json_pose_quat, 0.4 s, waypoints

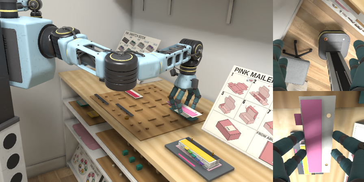R 245 -623 137, 1 0 -100, 82 -57 0, 45, tips 19 -31 130, 19 30 131, -19 31 131, -19 -30 131. L 415 222 237, 0 0 -100, 0 -100 0, 112, tips 19 66 131, 19 -66 131, -19 -66 131, -19 66 131. Base. Camera -647 -794 538, 86 35 -36, 39 -92 4
{"right": {"position": [0.245, -0.623, 0.137], "rotation": [0.000, -0.887, -0.462, -0.003], "gripper": 0.045, "thumb": [0.019, -0.031, 0.130], "index": [0.019, 0.030, 0.131], "middle": [-0.019, 0.031, 0.131], "ring": [-0.019, -0.030, 0.131]}, "left": {"position": [0.415, 0.222, 0.237], "rotation": [0.000, -1.000, 0.000, 0.001], "gripper": 0.112, "thumb": [0.019, 0.066, 0.131], "index": [0.019, -0.066, 0.131], "middle": [-0.019, -0.066, 0.131], "ring": [-0.019, 0.066, 0.131]}, "base": [0.000, 0.000, 0.000]}

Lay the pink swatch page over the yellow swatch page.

{"right": {"position": [0.149, -0.683, 0.114], "rotation": [0.001, -0.887, -0.462, 0.001], "gripper": 0.030, "thumb": [0.019, -0.028, 0.131], "index": [0.019, 0.026, 0.131], "middle": [-0.019, 0.026, 0.131], "ring": [-0.019, -0.026, 0.131]}, "left": {"position": [0.416, 0.222, 0.237]}}
